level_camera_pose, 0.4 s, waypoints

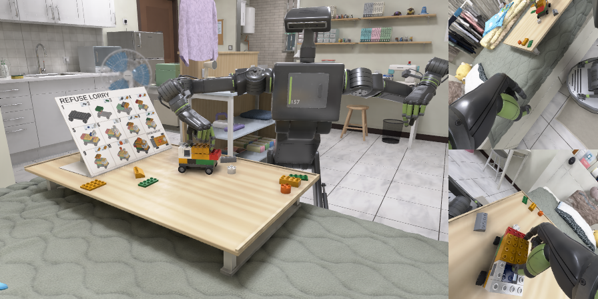R -81 324 1097, 1 100 3, 94 0 -34, 39, tips 14 10 124, 14 83 125, 6 46 62, -10 43 56, -22 42 51. L 685 254 1172, 0 100 1, 83 0 55, 6, tips 15 -32 125, 16 -62 125, 6 -43 75, -10 -40 66, -22 -39 60. Base. Camera 529, 0 29 96, 100 0 0
R480581524501600503594500466039t500500500i500500500m500500500r500500500l500500500 L671564543500600501583500555006t500500500i500500500m500500500r500500500l500500500 B500500500

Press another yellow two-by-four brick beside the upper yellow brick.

R480583524501600503594500466023t502531495i503470494m500499501r500499500 L671564543500600501584500555006i499500500r500499499 B500500499
